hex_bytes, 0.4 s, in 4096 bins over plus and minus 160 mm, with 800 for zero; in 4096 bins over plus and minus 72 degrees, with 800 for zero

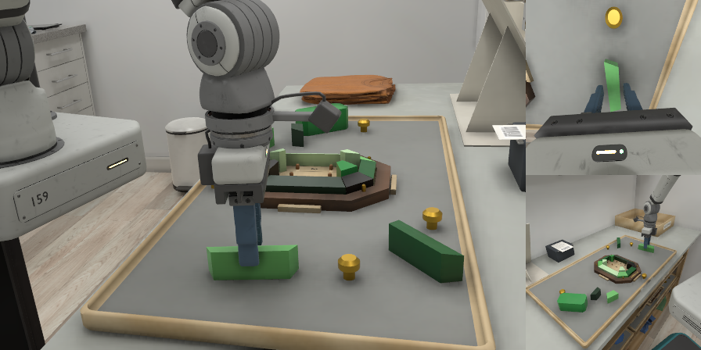R -33 287 544, 0 100 0, -7 0 -100, 36. Camera 340, -2 35 93, 100 7 0

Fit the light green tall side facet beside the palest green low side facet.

7FF7FC814800800800FFF
